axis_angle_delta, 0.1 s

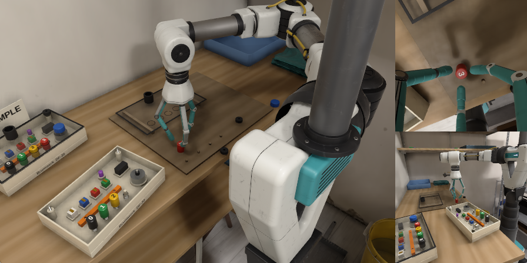R 437 -128 57, -1 0 -100, -82 -57 1, 34, tips 0 -23 200, 21 12 199, -20 12 200. Base. Camera -127 376 711, 54 -55 -64, -71 -70 0

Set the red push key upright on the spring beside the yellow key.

position: -0.1 0.0 -1.9; gripper: 3.4; thumb: 0.0 -0.1 0.0; index: -0.1 0.0 0.1; middle: 0.0 0.0 0.0
base: 0.0 0.0 0.0
